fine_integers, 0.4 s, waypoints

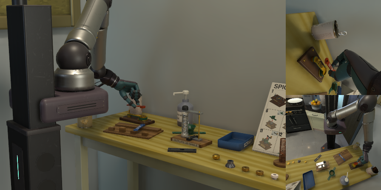R 508 238 852, 17 -62 -77, 98 19 7, 4, tips 15 32 124, 16 57 126, 7 45 64, -10 42 57, -22 42 52. Base. Camera -663 -1308 1281, 60 77 -19, 79 -62 0
50832,23835,85238,16287,19168,-5160,370,1544,3204,12426,1591,5683,12565,659,4465,6408,-979,4215,5729,-2191,4153,5243,0,0,0

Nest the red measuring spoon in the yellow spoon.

50929,23871,83390,16467,19032,-5207,0,1634,4022,12218,1722,4823,12287,657,4402,6454,-988,4155,5782,-2124,4072,5304,-28,3,1
